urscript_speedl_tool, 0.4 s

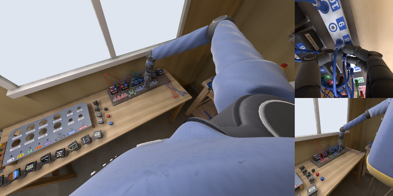R -19 815 702, -15 99 4, 8 6 -100, 3, tips 0 -14 159, 15 5 160, -15 17 160. Base. Head -24 57. Camera 873, 0 84 55, 100 0 0

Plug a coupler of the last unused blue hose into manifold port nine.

speedl(in_tool([0.000, 0.000, 0.000, 0.00, 0.00, 0.00]), a=5)
rq_move(255)
set_thumb([0.000, 0.058, -0.035])
set_index([0.000, -0.037, -0.024])
set_middle([0.000, -0.044, -0.025])
set_base([0.000, 0.000, 0.000])
set_head([0.00, 0.00])
